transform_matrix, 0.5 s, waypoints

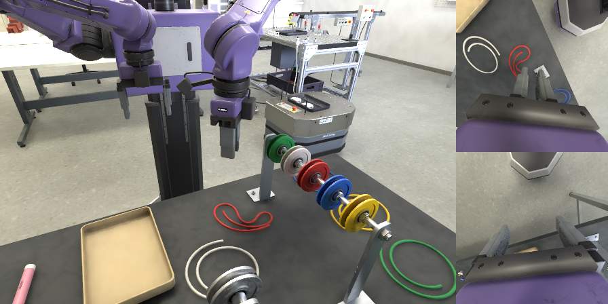R 349 -82 965, 0 0 -100, 0 100 0, 94. L 566 83 954, -1 0 -100, -85 53 1, 20. Camera 1030 -42 1242, -82 21 -52, 25 97 1
right matrix: -1.000 0.000 0.000 0.349 0.000 1.000 0.000 -0.082 0.000 0.000 -1.000 0.965; gripper: 0.094
left matrix: -0.526 -0.850 -0.009 0.566 -0.850 0.526 0.004 0.083 0.002 0.010 -1.000 0.954; gripper: 0.020

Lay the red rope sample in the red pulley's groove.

left matrix: -0.481 -0.877 -0.001 0.571 -0.877 0.481 0.001 0.076 0.000 0.002 -1.000 0.813
